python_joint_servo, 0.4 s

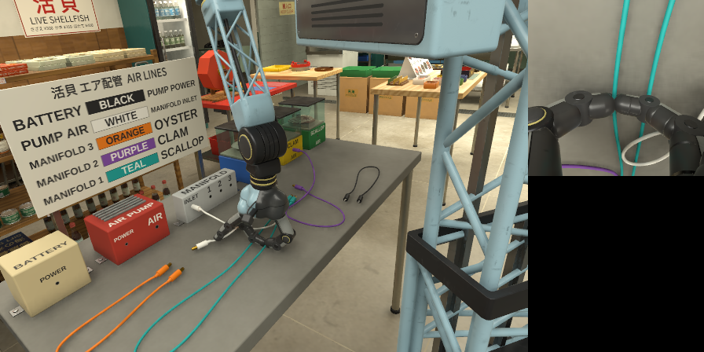R joints -34 79 10 124 23 -30 -33, 341 274 4, 9 3 -100, 66 74 9, 0, tips 0 -13 158, 30 120 161, 0 7 161, -30 116 164. Torso joints 841. Base. Camera -368 440 517, 89 -22 -41, -28 -96 -8
arm.servo_j([-0.593, 1.377, 0.172, 2.161, 0.402, -0.526, -0.581])
arm.gripper.move(0.000)
arm.move_thumb(0.000, -0.013, 0.158)
arm.move_index(0.030, 0.120, 0.161)
arm.move_middle(0.000, 0.007, 0.161)
arm.move_ring(-0.030, 0.116, 0.164)
torso.move(0.841)
base.move(0.000, 0.000, 0.000)

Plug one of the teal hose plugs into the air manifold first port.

arm.servo_j([-0.623, 1.378, 0.262, 2.187, 0.583, -0.584, -0.467])
arm.move_thumb(0.000, -0.006, 0.155)
arm.move_index(0.030, 0.107, 0.170)
arm.move_middle(0.000, -0.005, 0.154)
arm.move_ring(-0.030, 0.110, 0.169)
